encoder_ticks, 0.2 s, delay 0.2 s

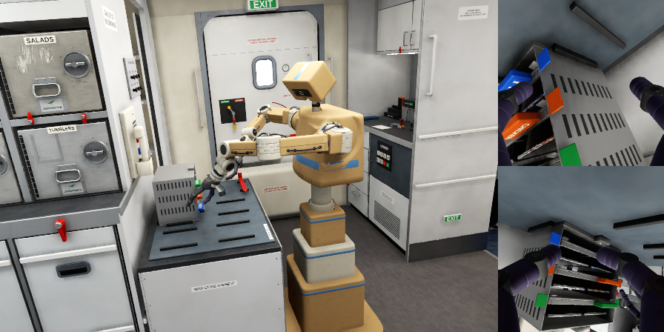R joints 99 72 -122 123 -15 -17 -12, 454 -269 108, 63 45 -63, -67 73 -14, 32, tips 0 -27 145, 0 22 145. L joints 95 15 -101 75 -52 -19 9, 605 95 128, 59 -21 -78, 64 71 30, 91, tips 0 54 146, 0 -54 147. Torso joints 517. Base. Camera 560 1518 713, -13 -95 -30, -98 16 -8
3172,2863,658,3444,1876,1859,1913,32,0,-27,145,0,22,145,3134,2214,903,2896,1461,1836,2151,91,0,54,146,0,-54,147,517,0,0,2048

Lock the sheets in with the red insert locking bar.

3252,2960,667,3301,1662,2195,1697,44,0,-31,146,0,30,146,3138,2213,914,2919,1426,1843,2179,90,0,54,146,0,-54,147,517,0,0,2048
